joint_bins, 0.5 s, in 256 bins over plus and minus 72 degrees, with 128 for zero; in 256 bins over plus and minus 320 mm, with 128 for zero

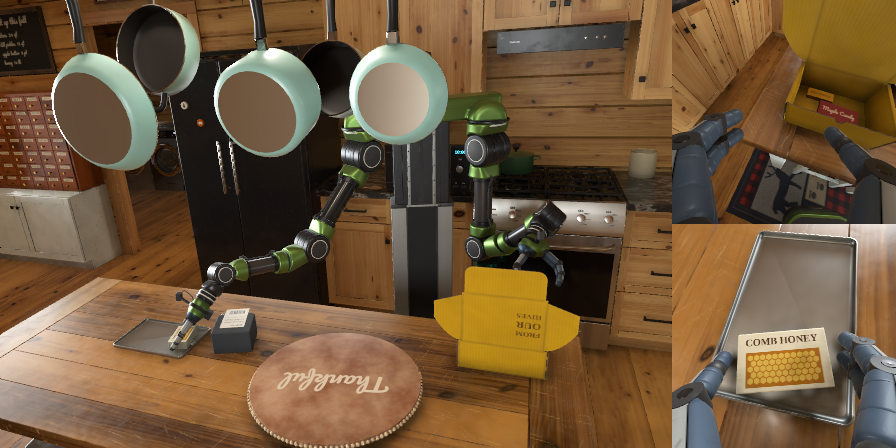R joints 50 35 62 14 -47 110, 507 -814 950, -1 -61 -79, -100 0 1, 116, tips 0 -67 146, 12 66 146, -12 66 147. L joints 35 -7 138 63 -103 67, 463 308 1090, 79 1 -62, 0 -100 -1, 89, tips 0 54 145, 12 -52 146, -12 -53 147. Torso joints 662. Base. Camera 1869 -138 1818, -93 -10 -35, -8 99 -7

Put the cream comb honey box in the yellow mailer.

128 128 128 128 128 128 190 128 133 128 128 123 128 128 123 128 128 128 128 128 128 128 180 128 128 128 128 128 128 128 128 128 128 128 128 128
